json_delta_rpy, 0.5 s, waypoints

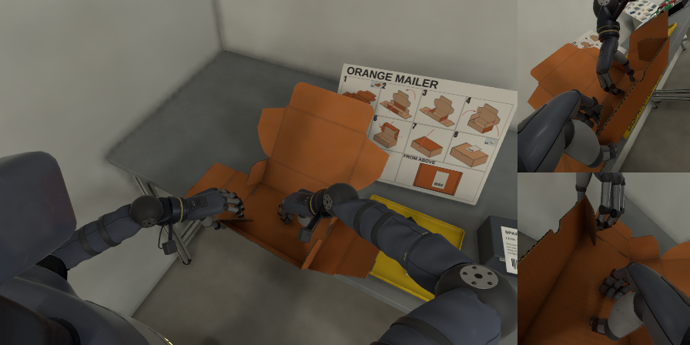R 529 -20 877, 1 0 -100, 17 98 0, 38, tips 15 19 124, 21 73 125, 4 73 125, -13 74 122, -28 76 110. L 448 128 903, 33 -26 -91, -71 56 -42, 39, tips 15 -20 124, 21 -74 126, 4 -74 126, -13 -74 121, -28 -76 109. Base. Camera 110 -223 1675, 51 37 -78, 51 -86 -7

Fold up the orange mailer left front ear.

{"right": {"position": {"x": -2.2, "y": -1.4, "z": -13.1}, "rotation": {"roll": 0.3, "pitch": 0.4, "yaw": 0.3}, "grip": 0.25, "thumb": {"thumb_x": 0.0, "thumb_y": 5.0, "thumb_z": 0.0}, "index": {"index_x": 0.8, "index_y": 0.3, "index_z": 0.4}, "middle": {"middle_x": -0.1, "middle_y": -0.7, "middle_z": 0.1}, "ring": {"ring_x": 0.0, "ring_y": 0.1, "ring_z": 0.0}, "little": {"little_x": 0.0, "little_y": 0.2, "little_z": 0.0}}, "left": {"position": {"x": -11.7, "y": -31.0, "z": 3.6}, "rotation": {"roll": 0.2, "pitch": 0.3, "yaw": 6.6}, "grip": 0.20, "thumb": {"thumb_x": 1.1, "thumb_y": -15.8, "thumb_z": -2.0}, "index": {"index_x": -0.2, "index_y": 11.3, "index_z": -2.0}, "middle": {"middle_x": 0.0, "middle_y": 6.5, "middle_z": -0.9}, "ring": {"ring_x": 0.0, "ring_y": 8.7, "ring_z": 0.0}, "little": {"little_x": 0.0, "little_y": 8.6, "little_z": 0.0}}}
